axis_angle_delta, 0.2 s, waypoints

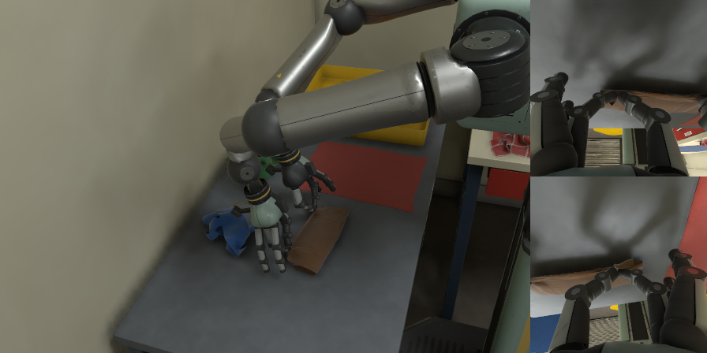R 436 -2 43, -37 1 -93, -15 -99 5, 0, tips 0 -9 143, 23 77 145, 0 7 145, -23 78 145. L 455 154 44, -37 -1 -93, -5 -100 3, 0, tips 0 8 144, 23 -78 145, 0 -9 146, -23 -78 145. Base. Camera 96 1051 998, 32 -72 -61, -93 -35 -7

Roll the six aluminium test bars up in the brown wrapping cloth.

right position: 0.4 0.0 -0.4; thumb: 0.0 1.7 -0.9; index: 0.0 0.1 -0.1; middle: 0.0 -2.5 -1.5; ring: 0.0 0.1 0.0
left position: 0.0 0.0 -0.6; rotation: 0.55 -0.83 0.06 0.2; thumb: 0.0 -1.9 -1.0; index: 0.0 0.0 0.0; middle: 0.0 2.9 -1.7; ring: 0.0 -0.1 -0.1
base: 0.0 0.0 0.0
